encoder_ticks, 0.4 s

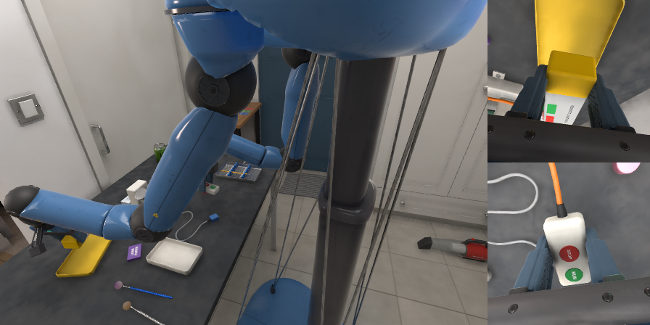R joints -27 -3 121 -1 -110 -157, 391 -63 915, 12 4 -99, 7 -100 -3, 39. L joints 21 26 78 21 -97 -80, 610 333 916, 24 -30 -92, 88 47 8, 47. Torso joints 722. Base. Camera -153 562 1471, 44 -75 -49, -88 -47 -6
1743,2014,3420,2035,793,256,39,2288,2347,2941,2292,946,1140,47,722,0,0,2048

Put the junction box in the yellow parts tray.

1752,2048,3285,2047,812,224,1,2278,2405,2783,2286,1001,1145,38,723,0,0,2048
